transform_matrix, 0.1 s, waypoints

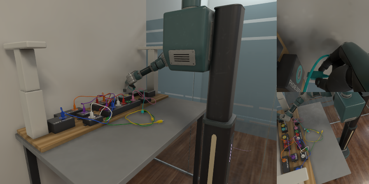R 711 -403 101, 8 -81 -58, 97 -6 22, 4, tips 13 33 125, 16 60 127, 7 45 63, -10 43 56, -22 42 51. Base. Camera -240 706 402, 61 -76 -23, -78 -62 -1
matrix: 0.213 0.974 0.079 0.711 0.585 -0.063 -0.808 -0.403 -0.782 0.219 -0.583 0.101; gripper: 0.004; thumb: 0.013 0.033 0.125; index: 0.016 0.060 0.127; middle: 0.007 0.045 0.063; ring: -0.010 0.043 0.056; little: -0.022 0.042 0.051
base: 0.000 0.000 0.000

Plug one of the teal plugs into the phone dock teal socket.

matrix: 0.204 0.976 0.072 0.710 0.602 -0.067 -0.796 -0.398 -0.772 0.206 -0.602 0.089; gripper: 0.000; thumb: 0.016 0.048 0.120; index: 0.018 0.044 0.121
